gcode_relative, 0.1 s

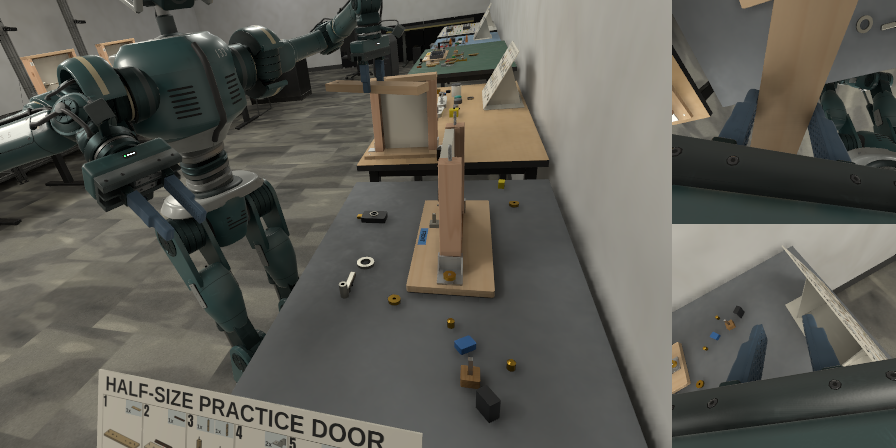R 525 -309 1166, 81 7 -58, 9 -100 0, 38. L 270 421 1166, 0 -1 -100, -2 -100 1, 49. Base. Camera 1000 -486 1378, -64 60 -48, 73 67 -14

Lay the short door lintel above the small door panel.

T2 G91 G1 X0.0 Y0.0 Z0.0 A0.0 B0.0 C0.0 S39.4
M100 (base) -7.8 2.4 -2.8
